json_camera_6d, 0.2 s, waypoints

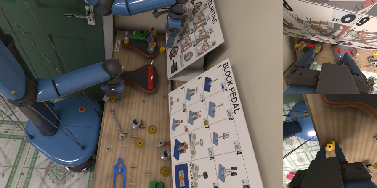R -137 14 948, -11 52 85, 99 9 7, 33. L 133 -274 939, -11 52 85, -3 85 -52, 94. Base. Camera 865, 11 -52 -85
{"right": {"position": [-0.137, 0.014, 0.948], "rotation": [0.034, -0.852, 0.522, 0.994, 0.086, 0.075], "gripper": 0.033}, "left": {"position": [0.133, -0.274, 0.939], "rotation": [0.994, 0.085, 0.075, -0.034, 0.852, -0.522], "gripper": 0.094}, "base": [0.000, 0.000, 0.000]}

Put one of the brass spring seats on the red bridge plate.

{"right": {"position": [-0.138, 0.019, 0.956], "rotation": [0.035, -0.852, 0.522, 0.994, 0.085, 0.073], "gripper": 0.033}, "left": {"position": [0.133, -0.274, 0.939], "rotation": [0.994, 0.085, 0.075, -0.034, 0.852, -0.523], "gripper": 0.094}, "base": [0.000, 0.000, 0.000]}
